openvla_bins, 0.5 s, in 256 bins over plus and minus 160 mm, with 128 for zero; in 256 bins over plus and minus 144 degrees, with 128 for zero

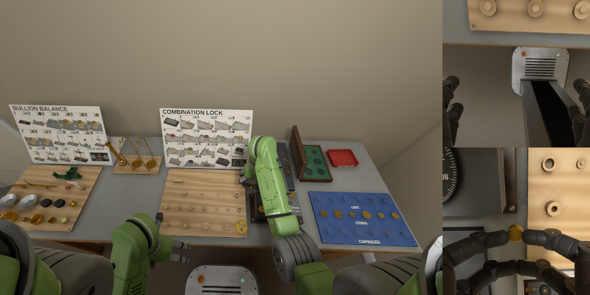R 133 153 794, -1 60 80, -100 -3 1, 12, tips 18 -14 131, 18 13 131, -18 6 130, -18 -6 130. L -183 344 590, 0 61 79, 100 2 -2, 126, tips 18 74 147, 18 -74 147, -18 -74 147, -18 74 147. Base. Camera 798, 0 -61 -79

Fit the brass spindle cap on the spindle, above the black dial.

188 147 73 128 128 128 0 129 130 127 128 125 126 128 125 125 128 131 125 128 128 127 128 128 128 255 128 128 128 128 128 128 128 128 128 128 128 128 128 128 128
